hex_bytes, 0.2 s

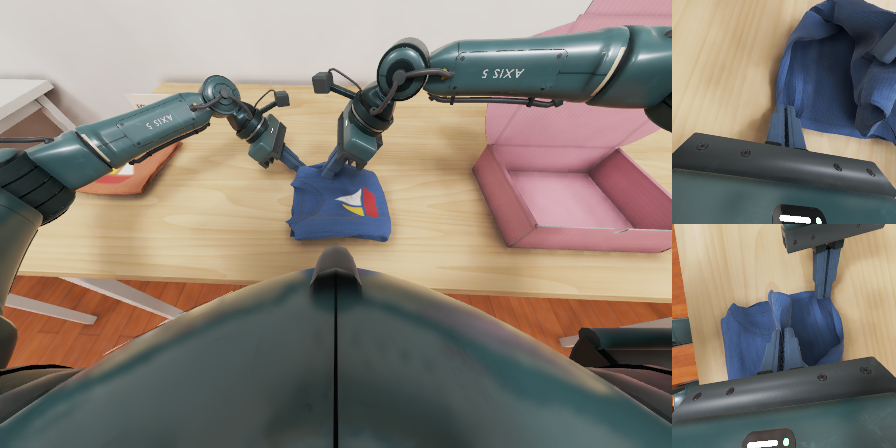R -15 305 344, -50 87 4, 2 -4 100, 4. L -87 369 426, 61 79 0, 0 0 -100, 2. Base. Head 0 55. Camera 1167, 0 82 57, 100 0 0

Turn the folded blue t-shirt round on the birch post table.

800800800800800800FD681C81E7CD8347F2827FFF800800800800800
